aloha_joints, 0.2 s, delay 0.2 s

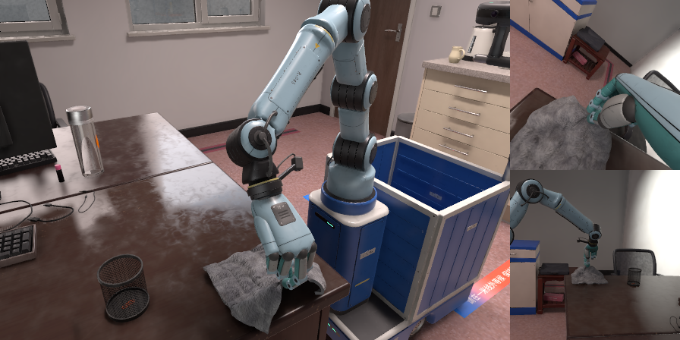R joints -25 22 3 97 -137 -50 89, 797 376 80, 0 -4 -100, -1 100 -4, 0, tips 18 50 149, 28 62 149, 8 61 150, -12 50 67, -26 49 61. Camera 1109 771 558, -46 -77 -45, -86 51 0
[-0.435, 0.390, 0.049, 1.694, -2.398, -0.877, 1.545, 0.00, 0.018, 0.050, 0.149, 0.028, 0.062, 0.149, 0.008, 0.061, 0.150, -0.012, 0.050, 0.067, -0.026, 0.049, 0.061]

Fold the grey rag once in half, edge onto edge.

[-0.413, 0.378, 0.055, 1.704, -2.341, -0.892, 1.493, 0.00, 0.020, 0.069, 0.142, 0.026, 0.056, 0.147, 0.007, 0.052, 0.145, -0.013, 0.051, 0.067, -0.025, 0.049, 0.061]
